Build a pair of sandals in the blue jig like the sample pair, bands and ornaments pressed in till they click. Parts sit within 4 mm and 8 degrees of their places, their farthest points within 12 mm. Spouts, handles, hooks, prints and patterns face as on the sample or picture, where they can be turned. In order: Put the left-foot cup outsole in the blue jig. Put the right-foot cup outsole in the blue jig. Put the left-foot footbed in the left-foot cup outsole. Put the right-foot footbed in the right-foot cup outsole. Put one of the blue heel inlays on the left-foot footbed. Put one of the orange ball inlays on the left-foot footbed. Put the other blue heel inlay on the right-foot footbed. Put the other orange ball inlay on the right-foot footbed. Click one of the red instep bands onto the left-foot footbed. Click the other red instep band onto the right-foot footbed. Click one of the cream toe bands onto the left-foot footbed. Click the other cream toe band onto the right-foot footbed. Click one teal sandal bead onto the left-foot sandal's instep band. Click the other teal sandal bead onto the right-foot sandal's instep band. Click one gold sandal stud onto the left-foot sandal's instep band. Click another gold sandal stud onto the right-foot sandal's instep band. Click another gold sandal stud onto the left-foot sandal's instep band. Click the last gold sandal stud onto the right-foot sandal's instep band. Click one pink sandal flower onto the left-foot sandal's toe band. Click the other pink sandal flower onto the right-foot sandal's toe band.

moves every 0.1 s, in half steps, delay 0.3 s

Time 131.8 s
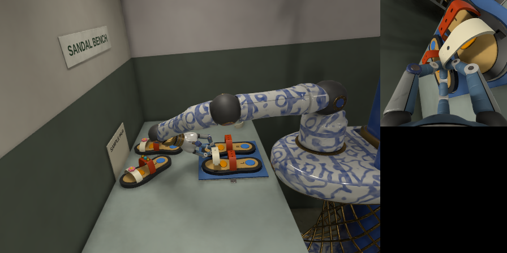C526 R513636481583549526450586497002t500491644i509505644m493504643e523570427

Rt501508496
R498504498500502500500t501508496
R498512498502506502500t501508496
R500518500502508502500t501508496
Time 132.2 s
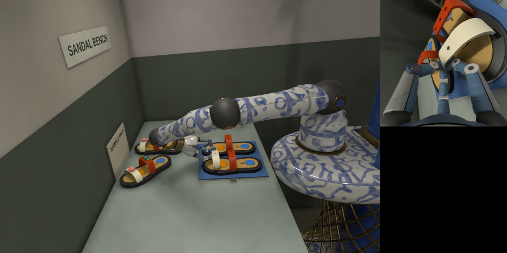C526 R514640480584548525451587497002t500491643i509505644m493504643e523573427

R502522500t501508496
R500516500t501508495
Rt501508495
R500502500t501508495i482491488
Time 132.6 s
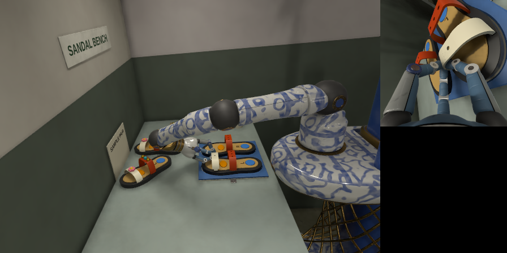C526 R513642480584548523450587500002t500491644i509505644m493504643e523575429

Rt501508496
Rt501508496i484492489
R500500500502500500500t501504498i491496495m508499496
Rt500500499i499500500m501500500
